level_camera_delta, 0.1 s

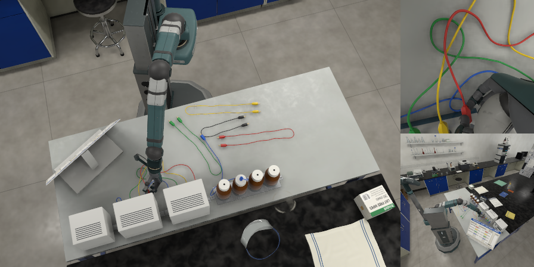R -301 1899 542, -43 38 -82, 45 88 18, 3, tips 18 33 107, 18 58 109, 6 46 62. Base. Camera 1943, -3 91 41, 100 3 0

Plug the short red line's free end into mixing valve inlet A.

R501500499500501499497t501512494i502489493m500499501 B500500500
